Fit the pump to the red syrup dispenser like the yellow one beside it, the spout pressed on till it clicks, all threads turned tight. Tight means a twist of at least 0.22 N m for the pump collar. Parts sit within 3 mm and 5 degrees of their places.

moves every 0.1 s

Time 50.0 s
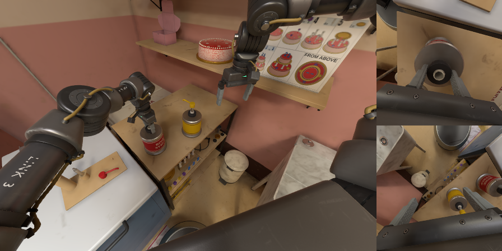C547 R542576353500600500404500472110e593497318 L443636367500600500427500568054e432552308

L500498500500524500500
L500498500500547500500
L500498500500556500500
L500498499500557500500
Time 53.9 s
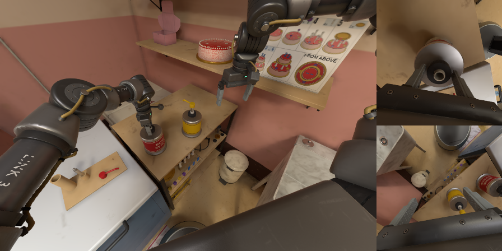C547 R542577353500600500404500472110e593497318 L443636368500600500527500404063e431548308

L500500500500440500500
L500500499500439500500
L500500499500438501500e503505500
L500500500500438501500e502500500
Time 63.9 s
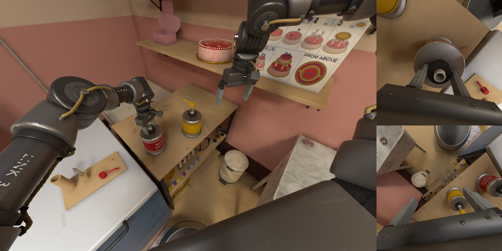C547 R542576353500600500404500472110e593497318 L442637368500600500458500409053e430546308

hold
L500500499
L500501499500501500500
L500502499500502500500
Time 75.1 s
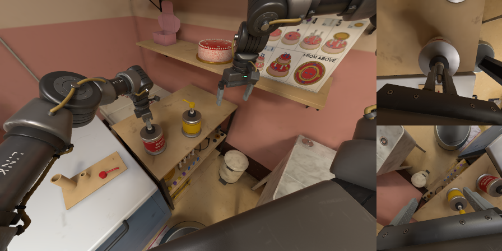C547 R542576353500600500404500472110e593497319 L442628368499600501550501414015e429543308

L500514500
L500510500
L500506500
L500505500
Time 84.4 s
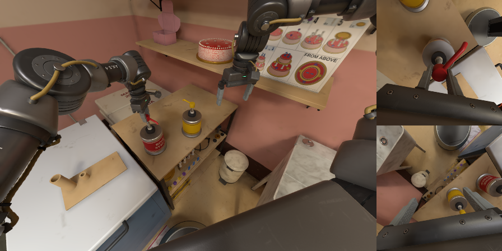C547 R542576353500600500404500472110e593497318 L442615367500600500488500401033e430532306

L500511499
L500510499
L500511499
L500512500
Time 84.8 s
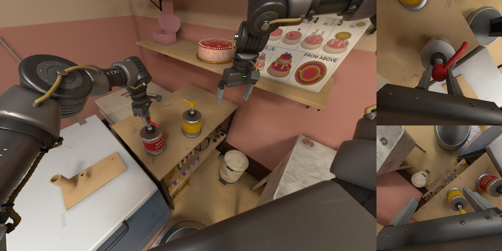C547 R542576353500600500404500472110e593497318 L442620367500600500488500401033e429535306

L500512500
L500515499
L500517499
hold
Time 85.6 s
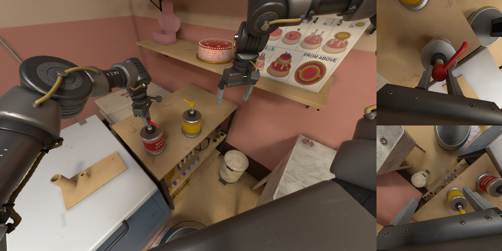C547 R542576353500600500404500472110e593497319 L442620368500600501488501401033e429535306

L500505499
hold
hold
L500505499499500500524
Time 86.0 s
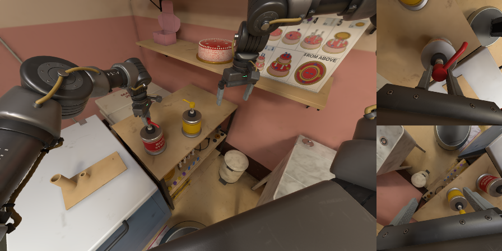C547 R542576353500600500404500472110e593497319 L442620368500600501488501401033e429535307

hold
hold
hold
hold
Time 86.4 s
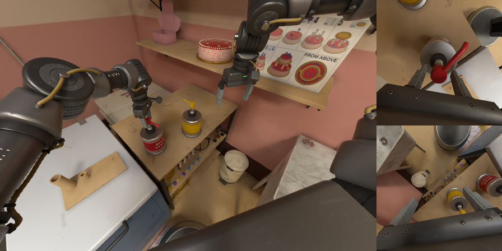C547 R542576352500600500404500472110e593497318 L443621367500600500488500401057e429536306

hold
L500495499
L499488500
L499476500
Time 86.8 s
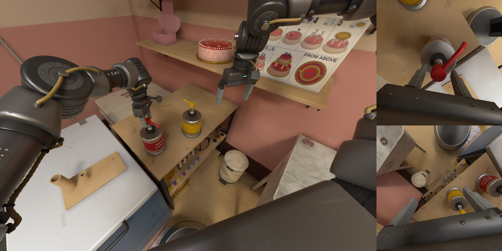C547 R542576353500600500404500472110e593497318 L442619367500600500488500401057e429535306

L500464500
L500462493
L500469482
L499478470
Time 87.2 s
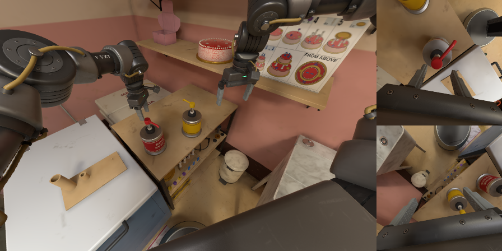C547 R542576352500600500404500472110e593497318 L442606365499600500488500401057e426524303

L498485459
L498491460
L498494469
L500497482
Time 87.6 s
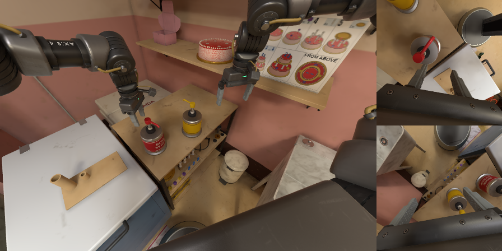C547 R542576353500600500404500472110e593497319 L442601350499600501488501401057e411515297

hold
hold
hold
hold
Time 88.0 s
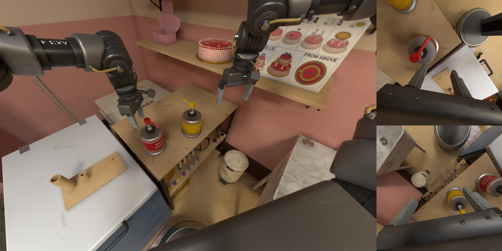C547 R542576352500600500404500472110e593497318 L442600347500600500488500401057e409515296

L499500499
hold
L499500499
L500500499
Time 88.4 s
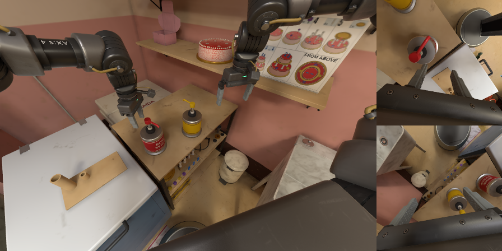C547 R542576353500600500404500472110e593497318 L442600347500600500488500401057e409515297

hold
hold
hold
hold
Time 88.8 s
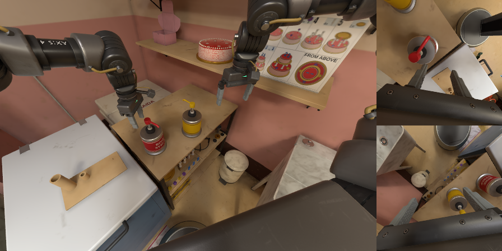C547 R542576353500600500404500472110e593497318 L442600347500600500488500401057e409515296

hold
hold
hold
hold
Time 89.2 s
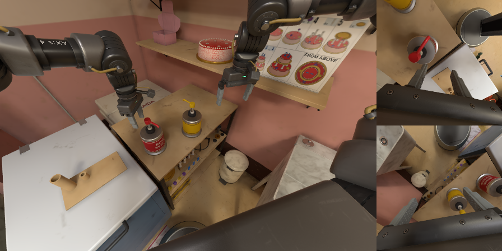C547 R542576353500600500404500472110e593497318 L442600347500600500488500401057e409515296

done
